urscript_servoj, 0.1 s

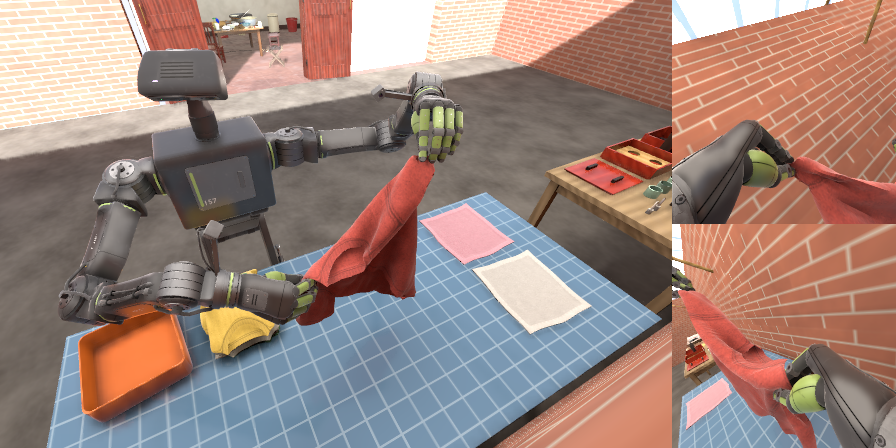R joints 72 21 -52 87 90 -50 44, 527 91 1123, -29 80 -52, 89 42 15, 0, tips 15 39 125, 22 50 126, 5 47 126, -13 47 122, -27 49 109. L joints 90 75 -44 97 105 -48 -5, 507 331 1328, 66 -41 -62, -54 31 -78, 0, tips 14 -38 126, 21 -52 126, 4 -53 126, -12 -47 122, -27 -49 109. Torso joints 383. Base. Camera 872 -21 1607, -66 32 -68, 43 90 0
servoj([1.2621, 0.3722, -0.9155, 1.5238, 1.5657, -0.8697, 0.7720]) # right
rq_move(255) # right
set_thumb([0.015, 0.039, 0.125]) # right
set_index([0.022, 0.050, 0.126]) # right
set_middle([0.005, 0.047, 0.126]) # right
set_ring([-0.013, 0.047, 0.122]) # right
set_little([-0.027, 0.049, 0.109]) # right
servoj([1.5781, 1.3084, -0.7684, 1.6881, 1.8390, -0.8353, -0.0801]) # left
rq_move(255) # left
set_thumb([0.014, -0.038, 0.126]) # left
set_index([0.021, -0.052, 0.126]) # left
set_middle([0.004, -0.053, 0.126]) # left
set_ring([-0.012, -0.047, 0.122]) # left
set_little([-0.027, -0.049, 0.109]) # left
set_torso([0.383])
set_base([0.000, 0.000, 0.0000])

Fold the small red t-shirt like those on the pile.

servoj([1.3652, 0.3953, -0.9704, 1.5760, 1.4569, -0.8893, 0.8809]) # right
set_thumb([0.019, 0.072, 0.109]) # right
set_index([0.019, 0.031, 0.116]) # right
set_middle([0.005, 0.038, 0.120]) # right
set_little([-0.028, 0.050, 0.109]) # right
servoj([1.5775, 1.3484, -0.8120, 1.6150, 1.9824, -0.8848, -0.2110]) # left
rq_move(254) # left
set_thumb([0.019, -0.075, 0.108]) # left
set_index([0.019, -0.031, 0.117]) # left
set_middle([0.005, -0.043, 0.121]) # left
set_little([-0.028, -0.049, 0.109]) # left
